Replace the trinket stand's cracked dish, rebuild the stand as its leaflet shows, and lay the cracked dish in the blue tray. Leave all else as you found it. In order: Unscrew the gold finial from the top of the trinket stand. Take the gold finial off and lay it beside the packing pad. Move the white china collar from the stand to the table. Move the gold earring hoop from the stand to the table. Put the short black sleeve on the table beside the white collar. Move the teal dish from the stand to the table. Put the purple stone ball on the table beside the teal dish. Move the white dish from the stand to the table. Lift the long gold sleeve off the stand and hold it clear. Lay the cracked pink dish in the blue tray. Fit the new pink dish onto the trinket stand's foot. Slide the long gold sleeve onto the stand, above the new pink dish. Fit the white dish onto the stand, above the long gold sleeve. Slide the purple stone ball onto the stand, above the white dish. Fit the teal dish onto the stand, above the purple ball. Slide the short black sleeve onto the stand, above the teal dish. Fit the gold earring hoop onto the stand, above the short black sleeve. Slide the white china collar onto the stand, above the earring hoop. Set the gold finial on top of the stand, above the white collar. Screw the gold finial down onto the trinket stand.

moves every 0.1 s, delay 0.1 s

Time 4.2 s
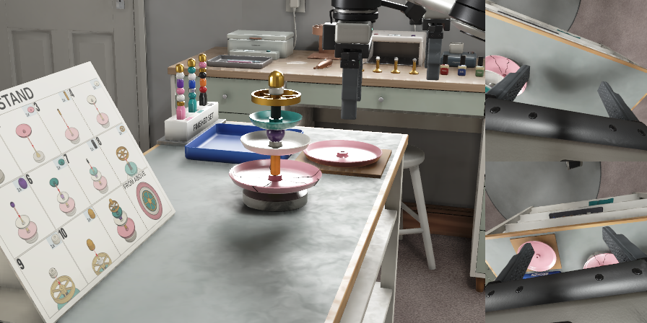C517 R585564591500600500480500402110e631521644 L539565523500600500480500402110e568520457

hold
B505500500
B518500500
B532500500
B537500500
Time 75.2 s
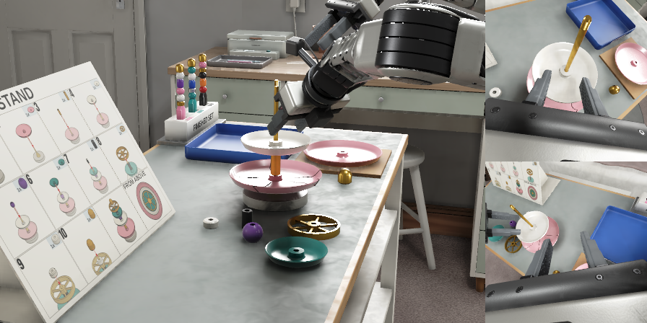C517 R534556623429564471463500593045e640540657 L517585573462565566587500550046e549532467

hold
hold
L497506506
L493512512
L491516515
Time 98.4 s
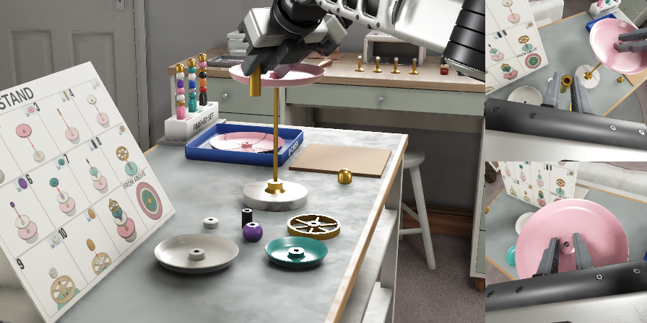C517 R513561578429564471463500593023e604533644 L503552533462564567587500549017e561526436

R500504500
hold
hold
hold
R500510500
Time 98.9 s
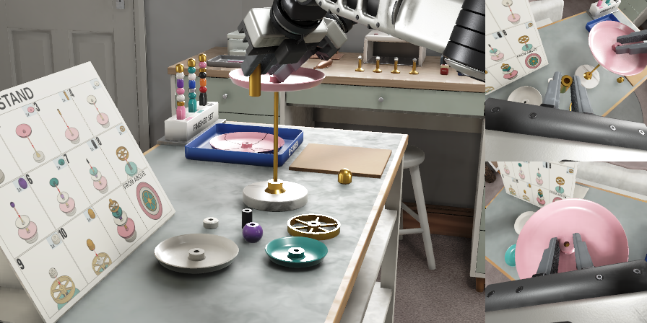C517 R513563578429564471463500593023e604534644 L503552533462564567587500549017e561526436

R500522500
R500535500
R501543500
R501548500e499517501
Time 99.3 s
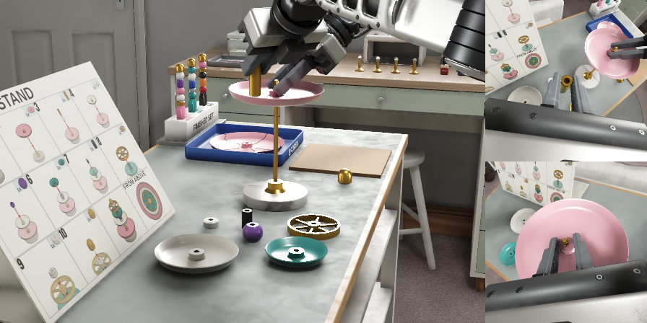C517 R512572578429564472463500593023e603538645 L503552533462564567587500549017e561526436

R500548500
R500548500
R501547500
R501540500
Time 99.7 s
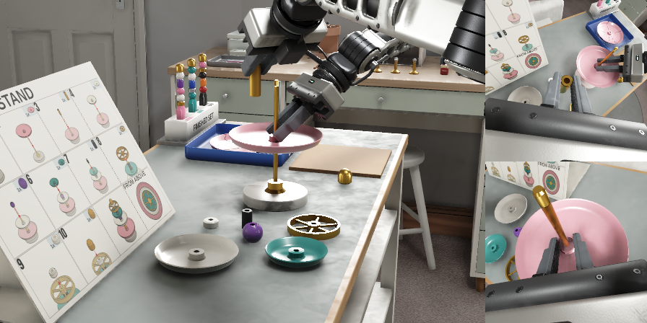C517 R512593578429564471463500593023e602547645 L503552533462564567587500549017e561527436

R500531500
R500521500
R501512500
R501504500
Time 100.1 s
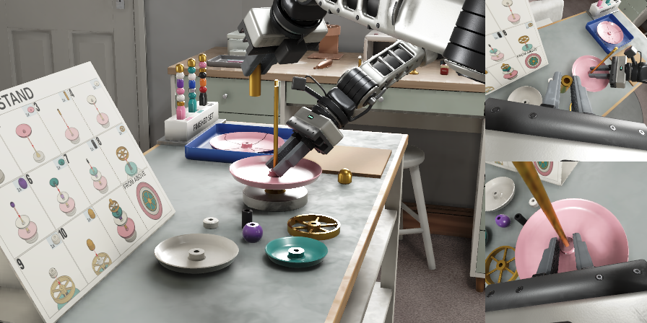C517 R513607578429564471463500593023e602555644 L503552533462564567587500549017e561526436

hold
hold
R500500500500500499519 L502499511
R501499500 L505498525
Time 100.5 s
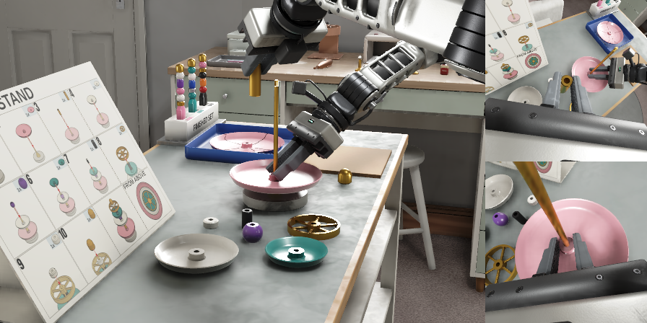C517 R513609578429564471463500593023e602556644 L503552533462564567587500549017e561526436

R507492503e506492505 L509496539
R514484508e513487510 L511495548
R518473515e522484515 L512495552
R519466522e528480517 L511496553
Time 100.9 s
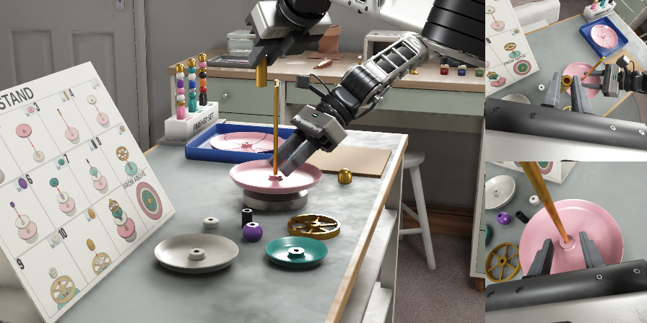C517 R516605580429564472463500593042e604553645 L506550548462564567587500549017e557522447

R517463528 L511495552
R514464532 L511496550
R512464533 L510500543
R511463533 L507504533
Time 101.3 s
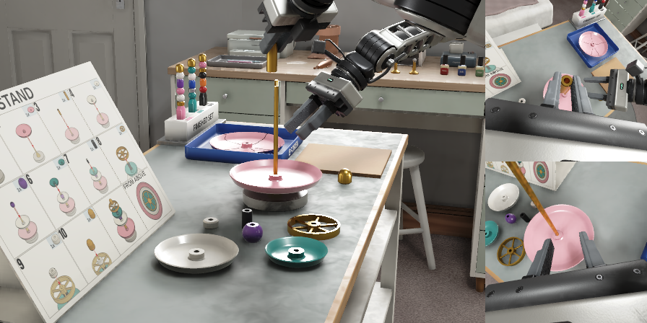C517 R523590591429565472463500593042e617545652 L511549571462565566587500549017e554517466

R511464533 L504510518
R512464533500500500500 L501512506
R512464533 L500509500
R512465532
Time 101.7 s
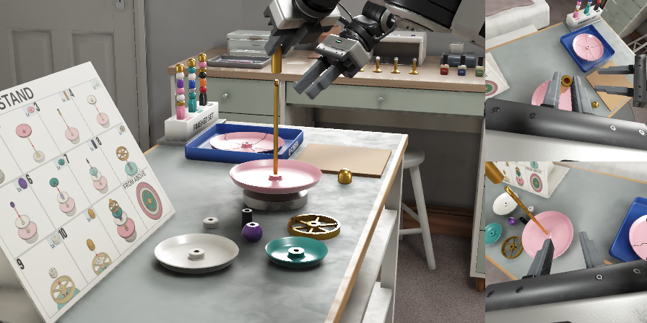C517 R527576604429564471463500593042e631542656 L513552580462564566587500549017e553518474

R511467531
R509470527
R506478520
R504486512
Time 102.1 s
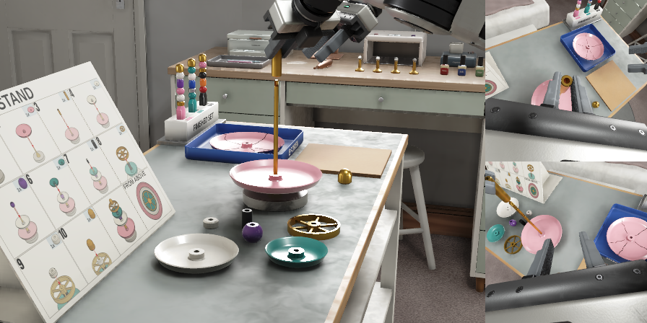C517 R533559619429564471463500593042e639541657 L513553580462564567587500549017e553518474

R502494506
hold
hold
hold
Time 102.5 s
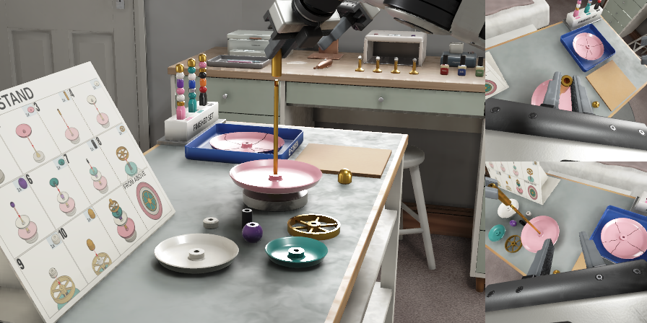C517 R534556623429564471463500593042e640541657 L513553580462564567587500549017e553518474

R500500500 L500502501
L501504501
L501506501
L500506500e501499500
L500506500
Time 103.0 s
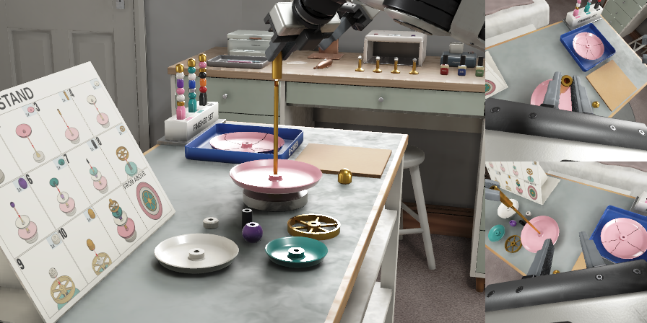C517 R534556623429564471463500593042e640541657 L513554581462564567587500549017e553519474

L500504500
hold
hold
hold
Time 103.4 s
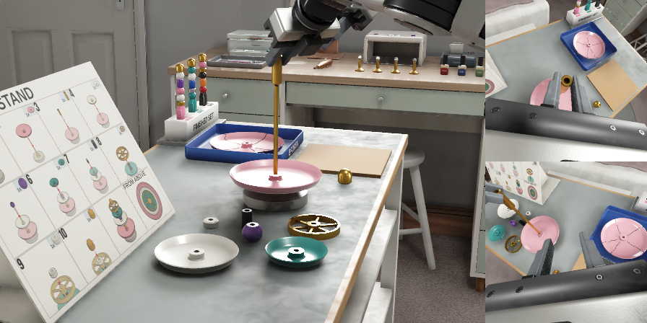C517 R534556623429564471463500593042e640541657 L513557581462564567587500549017e553519474

L500513500
L500527500
L499542500
L500550500
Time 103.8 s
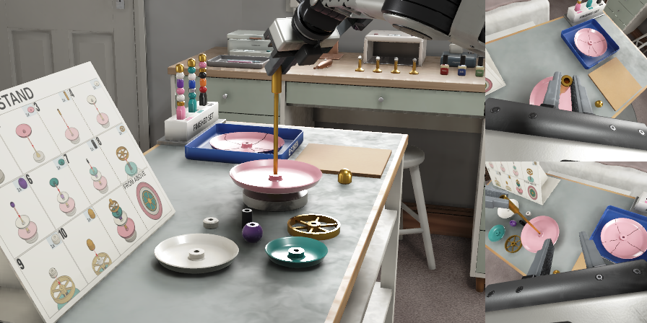C517 R534556622429564471463500593042e640541657 L513562581462564567587500549017e552521474

L500555500
L500555500e494523505
L500549500
L500541500
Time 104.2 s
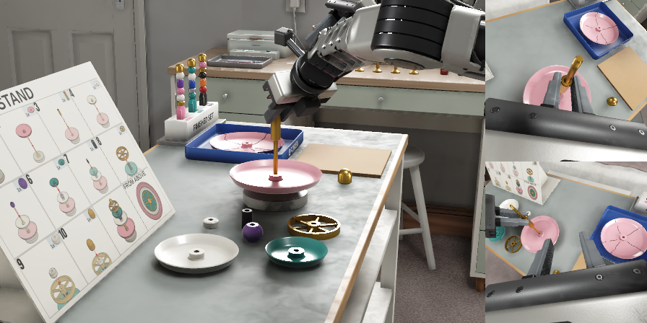C517 R534556622429564471463500593042e640541657 L513585581462564567587500549017e549530476

L500528500
L500516500
L500506500
hold
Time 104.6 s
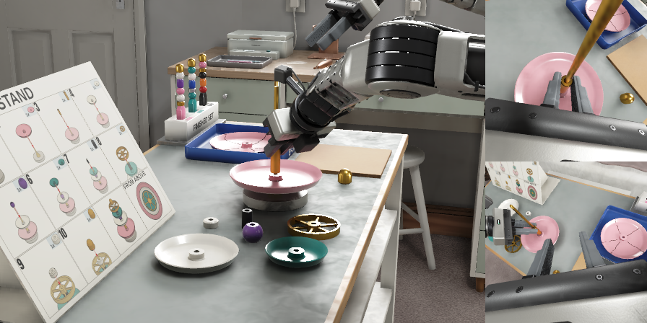C517 R534556622429564471463500593042e640541657 L513598581462564567587500549017e548539477

hold
L500500500500500500519
hold
hold
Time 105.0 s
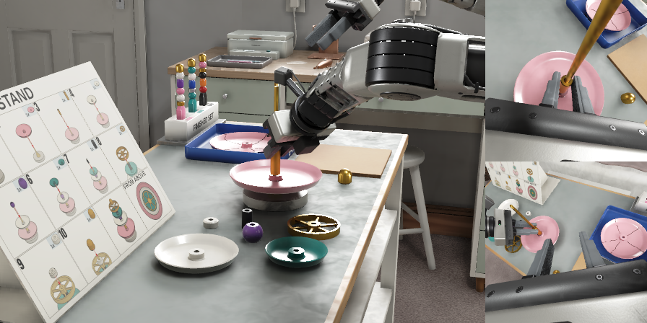C517 R534556623429564471463500593042e640541657 L513599581462564567587500549034e548539477

hold
L502495496
L506486488
L504483475500498500510e502486475
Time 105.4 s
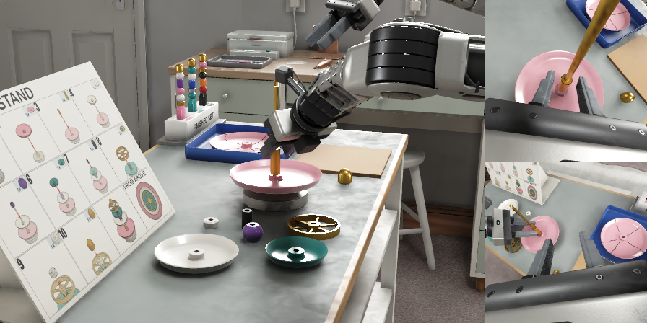C517 R534556623429564471463500593042e640541657 L514597579462564567587500549036e548539476

L496490459500494500500e503491465
L487500449500491500500e505498457
L481507447500489499500e506505459
L478510448500489499500e508507461
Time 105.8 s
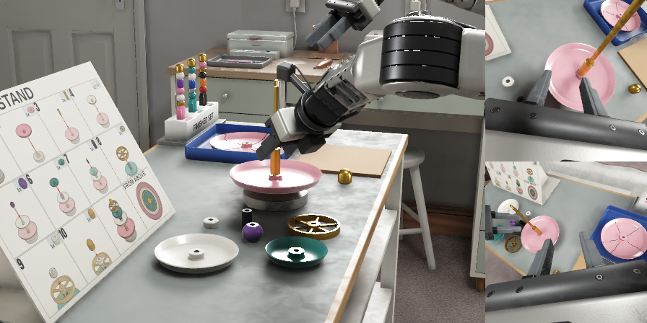C517 R534556622429564471463500593042e640541657 L511594561456564563582500558046e549535462

L478511448500489500500e509509465
L478512447500489500500e511510465
L478512447500489500500e512509468
L478512447500489500500e513507471
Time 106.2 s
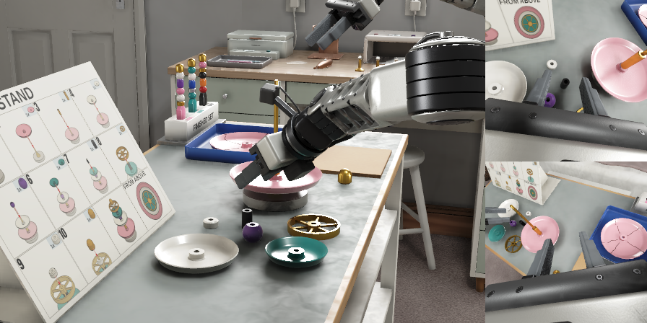C517 R534556623429564471463500593042e640541657 L502598541447564556572500569046e553539446

L478511447499489500500e514505473
L478512450499489500500e513506477
Re501497500 L479514455500490500500e511509482
L483517467500492500500e506509490
